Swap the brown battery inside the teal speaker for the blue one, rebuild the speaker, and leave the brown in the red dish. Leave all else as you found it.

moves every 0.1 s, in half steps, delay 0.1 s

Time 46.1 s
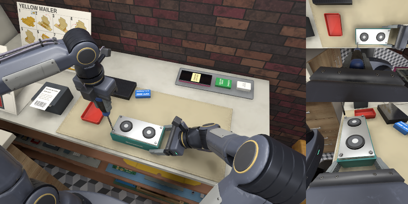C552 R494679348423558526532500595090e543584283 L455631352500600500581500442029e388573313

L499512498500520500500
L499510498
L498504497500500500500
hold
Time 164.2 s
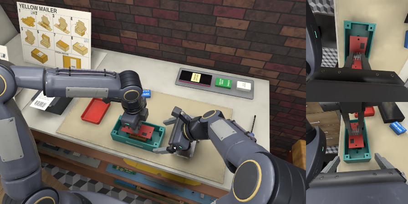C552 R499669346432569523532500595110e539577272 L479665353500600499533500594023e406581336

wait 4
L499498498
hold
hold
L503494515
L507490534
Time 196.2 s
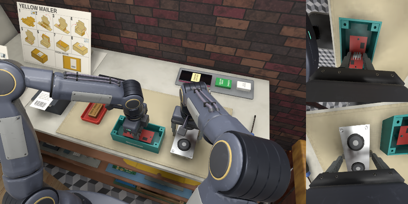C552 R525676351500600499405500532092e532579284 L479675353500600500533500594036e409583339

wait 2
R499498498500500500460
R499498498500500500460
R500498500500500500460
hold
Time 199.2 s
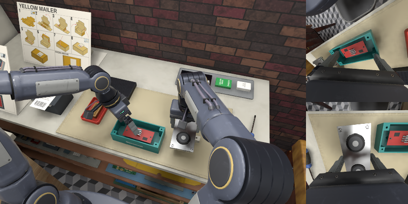C552 R522664352500600499402500521080e531576280 L470664356530595490439527575110e392576323

R466496507500464500500 L492498503487468495500
R465498505500466500500 L489498502487468495500
R463498503501466502500 L488498501484468494500
R463498503501464502500 L488498501482468495500
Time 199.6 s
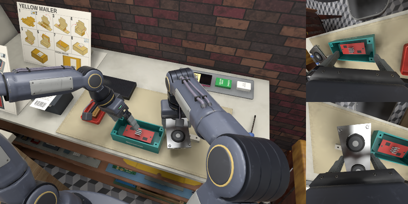C552 R513663353500600499400500491080e531578283 L468663357538592487423539551110e389575321

R465498505500464500500 L489498502482470495500
R465498505500464500500 L489498502482470495500
R465498505500466500500 L489498502481468494500
R466498504500466500500 L491496501479470495500
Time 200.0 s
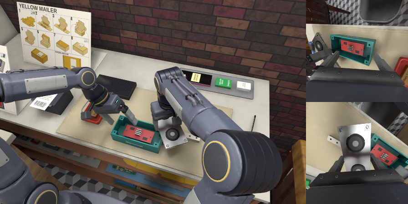C552 R505664355500600499407500464080e529579286 L465663358545588484416547525110e388575319

R465498505500464500500 L488498501481470496500
R465498505501464502500 L488498501481470496500
R466498504501466502500 L489498502478470496500
R466498504500466500500 L489496502478472496500
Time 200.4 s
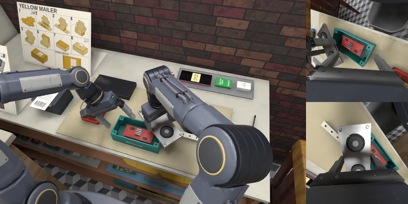C552 R497664356500600499420499440080e528580289 L463663358552584482415552497110e386575319

R465498505500464500500 L489496502478472496500
R466498504500466500500 L490498500479474498500
R466498504500466500500 L491498501477474499500
R465498505500464500500 L489496502476472497500
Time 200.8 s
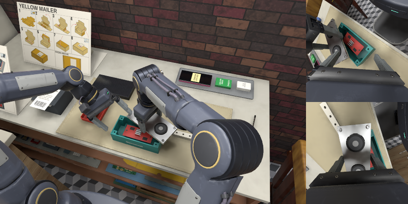C552 R490664358500600499439499421080e526582293 L461663359558579479419551470110e385575318

R465498505501464502500 L489496502476472497500
R468498503501468502500 L488498501476474497500e490506507
R471498503502470499500 L491498501474474498500
R482498502502482499500 L489496502474474498500
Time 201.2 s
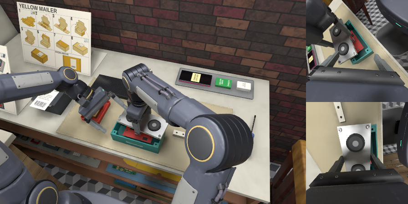C552 R483664359500600499459499409080e524583296 L459662360563574478428546448110e384576319

L489496502474476498500
R501496497 L490496500472476498500
R501498497500500500500 L491498501472476498500
L489498502473478499500
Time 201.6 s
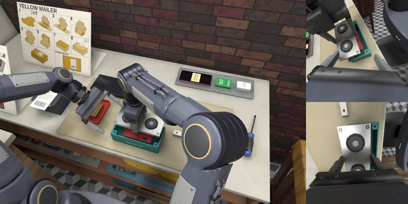C552 R481664359500600500466500406080e523583297 L456662361569568475443531424110e383577320

L489496502473478499500
L490498500472478498500
L490506500472478498500
L489522502471480500500
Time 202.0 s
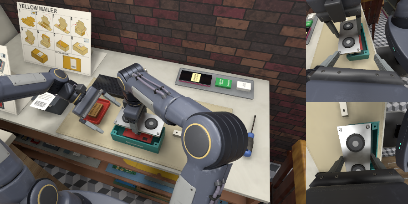C552 R481664359500600500466500406080e523584298 L454662362575561474457514411110e382578322

L491536501476484500500
L496542501486490500500
L499538498
L501522497
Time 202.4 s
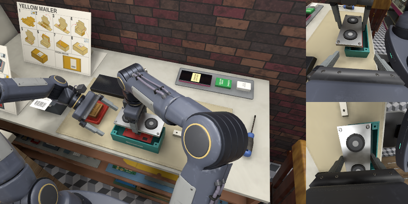C552 R481664359500600500466500406080e523584298 L452670363577557472466500406110e382582328

L501508497
hold
L501498497500500500500
hold
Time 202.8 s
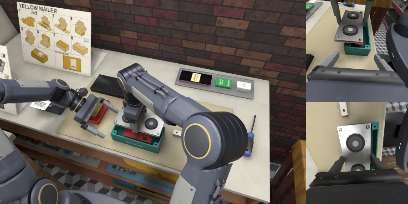C552 R481664359500600500466500406080e523584298 L452672362577557473467500406110e382582329

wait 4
R502496496 L503498498
hold
hold
hold
L514508493
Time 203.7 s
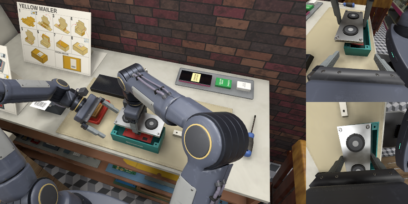C552 R481664359500600500466500406080e524583297 L452672362577557473467500406110e382582329

L528518488
L534522486
L536524485
L534524486
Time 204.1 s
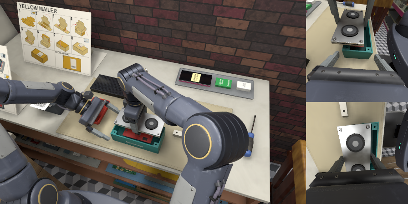C552 R481664359500600500466500406080e524583297 L457675361577557472466500406110e383584332

L528520488
L517510493
hold
hold
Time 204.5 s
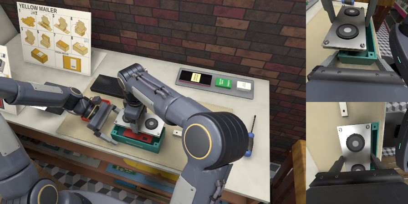C552 R481664359500600500466500406080e524583297 L463679359577557472466500406110e385586336

L499498498500500500460
L501498497500500500460
L501500497500500500460
hold
L499498498500500500460
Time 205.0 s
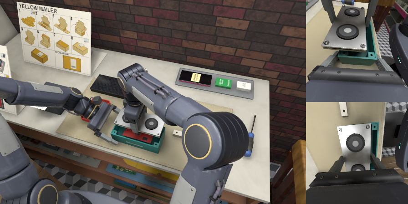C552 R481664359500600500466500406080e524583297 L463679358577557472466500406102e385586336

L500498500500498500460
L502498499500498500490
L502498499501500502490
L500500500502500503490
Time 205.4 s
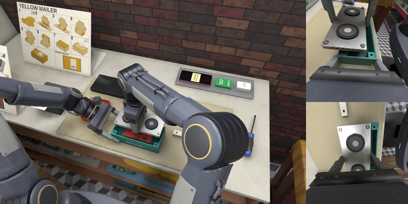C552 R481664359500600500466500406080e524583297 L463679359577557473467500406090e385586336

hold
hold
hold
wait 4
R497500485
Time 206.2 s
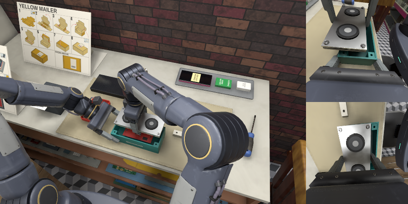C552 R481664359500600500466500406080e524583297 L463680359577557472466500406090e385586336

R493502473
R491502470
R491504472
R495510482
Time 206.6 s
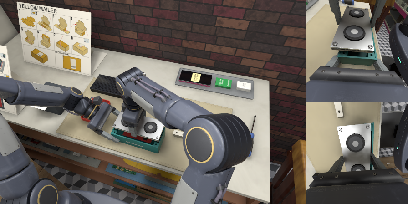C552 R479665354500600500466500406080e524582294 L463680359577557472466500406090e385586336

R500514493
R501510497
hold
hold
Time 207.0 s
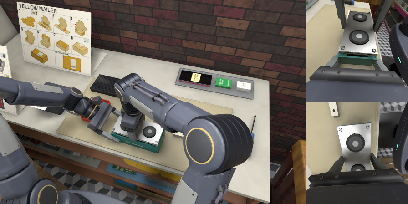C552 R479668353500600500466500406080e524582295 L463680359577558472466500406090e385586336

hold
R500496500
hold
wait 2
R501506497
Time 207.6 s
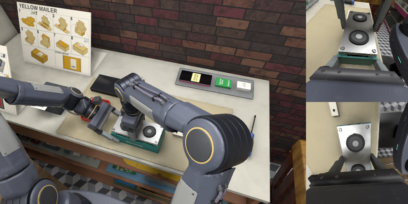C552 R479668353500600500466500406080e524582295 L463680359577558472466500406090e385586336

R501514497
L501500497
hold
R501502497500498500500
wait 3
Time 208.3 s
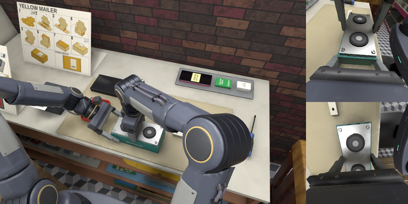C552 R479669353500600500467500406080e524582296 L463680359577558473466500406090e385586336

hold
hold
hold
L501500497501500502520
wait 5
R501502497500500500512
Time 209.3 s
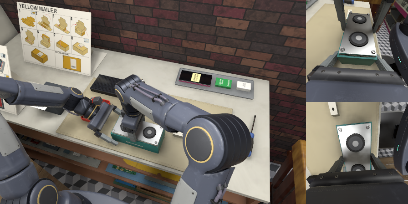C552 R479669353500600500467500406080e524582296 L463680358577558473466500406110e385586336

hold
hold
hold
R501490497 L491490501
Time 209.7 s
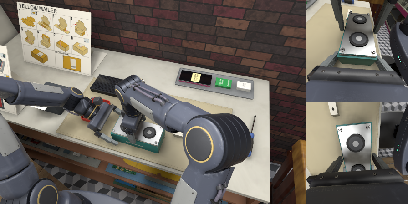C552 R479670353500600500467500406092e524582296 L463680359577558473466500406110e385586336

R502470499 L477476506
R513458498500506500470 L464458511
R537462497500516500500 L454442515
R561474497500528500500 L460428513503500501500
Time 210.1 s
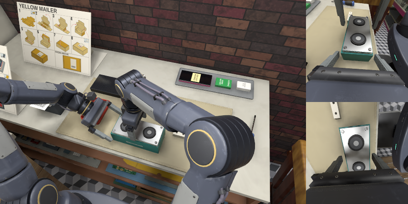C552 R481664353500600500464500407091e524581293 L457673361577558473466500406110e384583332

R575488497500534500500 L479420505506504498500
R581498495500536500500 L498426497512510496460
R583500497500536500500 L508446494524516496460
R580500496500536500500 L513468494530520494460
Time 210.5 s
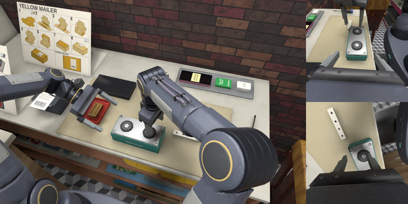C552 R497661353500600500441500419062e529579286 L453657362576559474462508408110e383577320

R583500497500536500500 L513478494532522493500
R583502497499536498500 L512484492532520493460
R581500495499536498500 L512486492530520494470
R581500495500536500500 L512484492530522494500
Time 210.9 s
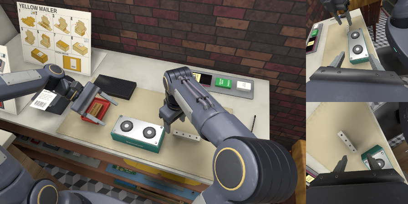C552 R515662352500600499422499438062e534578281 L456653361575562476449531419070e383575315

R583500497502538499500 L512484492530522494500
R581500498502538499500 L512486492530522494500
R580500496500536500500 L512486492530522494500
R583500497500536500500 L512486492530522494500
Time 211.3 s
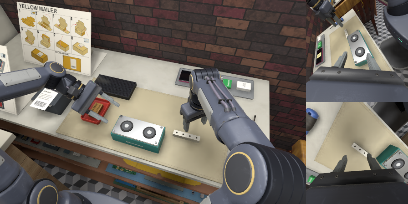C552 R535662352500600500406500466062e538579278 L459650359574564478438552441060e383574312

R581500495500536500500 L512486492530522494500
R580500496499536498500 L512484492528522495500
R578500497501536497500 L510484493528522495500
R581500498502536499500 L510484493531522496500
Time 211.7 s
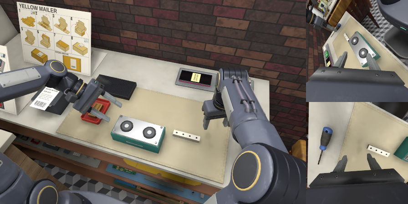C552 R553662351500600499400500493062e541580278 L461647358573565480432565466060e383573309

R581500495500536500500 L512486492531522496500
R580500496500536500500 L512486492529522497500
R578500497502536499500 L510486493528524495500
R578500497502536499500 L510484493528524495500
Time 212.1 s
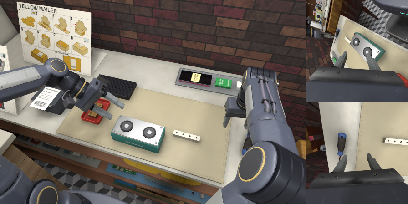C552 R571663351500600500402500521062e545583280 L464644357572567483431572494060e383572306

R580502496499536498500 L510484493529524497500
R568508497499530498500 L510484493528522498500
R547518497500520500500 L510486493528522498500
R526518499502512499500 L510486490529524497500
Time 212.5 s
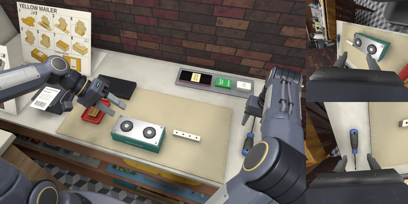C552 R586665351500600499409500542062e549588284 L466640356570569485434572522060e383572304

R511508498 L510484490529526497500
L510484493528524498500
R497498499500500500500 L510484493528524498500
L510486493528524498500
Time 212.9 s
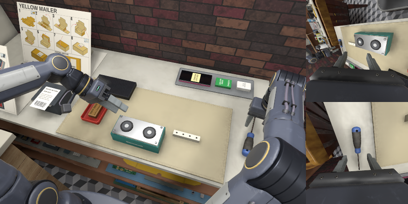C552 R587666350500600500411500545062e550589284 L469637354569571487442565549060e383571302

L510486493528524498500
R499498498 L510484493528526498500
L510484493528526498500
L510486493528524498500
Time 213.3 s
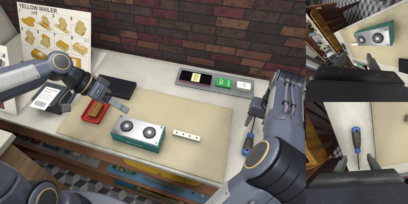C552 R587666351500600499411500545062e550589284 L471634353568573489455553572060e383571301

L510486493528524498500
L510484493528526498500
L510484493529526500500
L510484493527526501500
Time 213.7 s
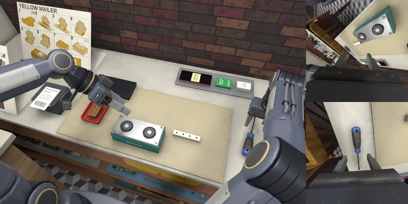C552 R587666351500600499411500545062e550589284 L474631352567574492471536589060e382571300

L510484493526526499500
L509486492526526499500
L509486492526524499500
L512486492527526501500
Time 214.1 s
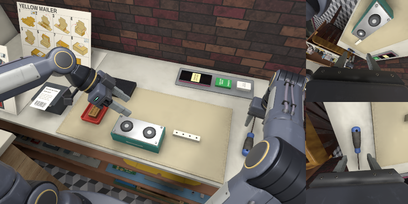C552 R587666351500600499411500545062e550589284 L476628351566575494488519597060e382571300

L510486493527526501500
L510484493526526502500
L510484493526526502500
L510486493526526502500
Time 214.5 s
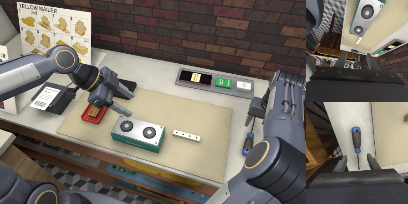C552 R587666351500600500411500545062e550589284 L479625349564577496507499600060e383571300

L510486493527526501500
L509486492527526501500
L509484492526528502500
L510484493526528502500
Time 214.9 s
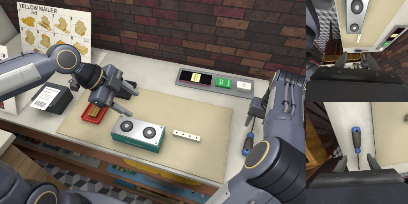C552 R587666351500600500411500545062e550589284 L481622348562578499530477592060e383571300

L510484493526528502500
L510484493526528502500
L510486493526526502500
L510484493526526502500
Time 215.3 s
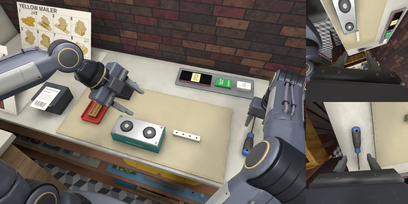C552 R587666351500600500411500545062e550589284 L484619347561579502549461578060e383571301

L510484493524528503500
L509484492525528505500
L510486493525528505500
L510486493524528503500
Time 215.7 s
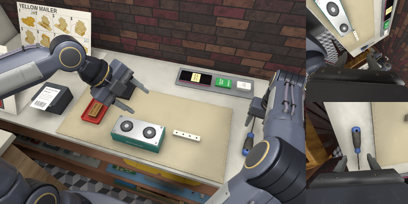C552 R587666351500600500411500545062e550589284 L486616346559580504563451560060e384571302

L510484493524528503500
L509484492525528505500
L509486492525528505500
L510486493524528503500
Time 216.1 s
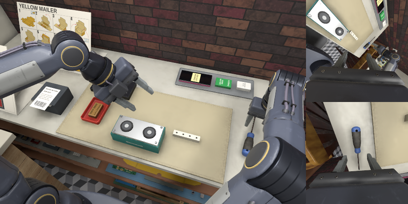C552 R587666351500600500411500545062e550589284 L489613344558581506576444531060e385571305

L510484493524528503500
L508488494519522504500
L502494496
hold
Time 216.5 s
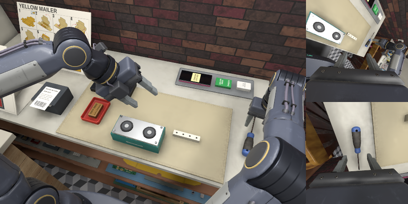C552 R587666351500600500411500545062e550589284 L491610343557582508581442512060e386571306

L499498498500500500500
L499498498
hold
hold
L496500498
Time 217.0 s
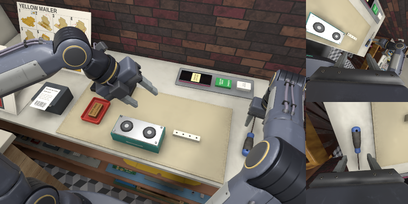C552 R587666351500600500411500545062e550589284 L491610343557582508581443512060e386571306

R496498498 L494500499
hold
hold
hold
R497512499e507506500
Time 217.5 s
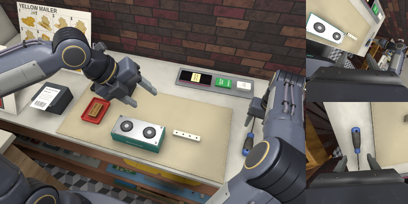C552 R587666350500600499411500545062e550589284 L490610343557582508581443512060e386571306

R496528501
R497540499
R497546499500502500500
R497546499
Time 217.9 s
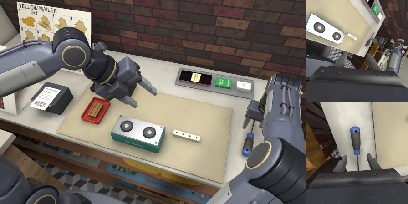C552 R587673351500600499411500545062e551591285 L490610343557582508581443512060e386571306

R497542499
R499536498
R499528498
R499514498
